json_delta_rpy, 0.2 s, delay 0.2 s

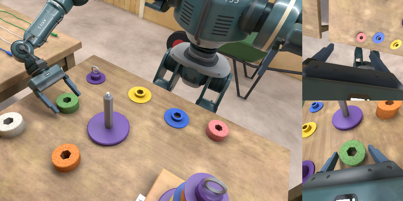R 506 -293 28, -2 76 -65, 100 2 0, 92. L 303 280 303, 0 0 -100, 0 -100 0, 110. Base. Camera 814 147 567, -65 -27 -71, -50 86 14

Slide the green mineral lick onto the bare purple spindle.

{"right": {"position": {"x": 0.1, "y": 0.0, "z": -0.5}, "grip": 0.57}}
